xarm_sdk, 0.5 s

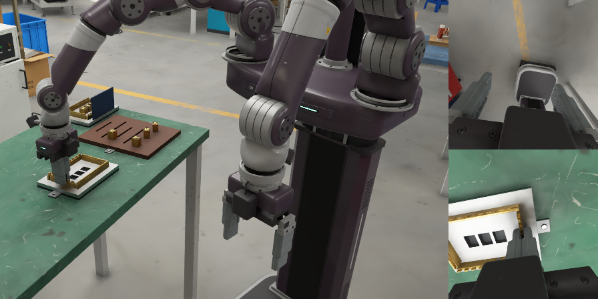R 504 -393 833, 0 0 -100, 94 34 0, 4. L 484 205 967, 0 0 -100, 0 -100 0, 94. Base. Camera 980 567 1459, -66 -59 -46, -68 73 5
right.set_servo_cartesian([503.7, -392.8, 833.1, -179.8, -0.1, 110.0])
right.set_gripper_position(38)
left.set_servo_cartesian([483.7, 204.7, 967.4, -180.0, 0.1, 0.0])
left.set_gripper_position(850)
base.move(0.0, 0.0, 0.0)

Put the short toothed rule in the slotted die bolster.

right.set_servo_cartesian([504.4, -392.5, 833.6, -179.8, 0.0, 110.0])
right.set_gripper_position(164)
left.set_servo_cartesian([483.9, 204.7, 967.2, -180.0, 0.1, 0.0])
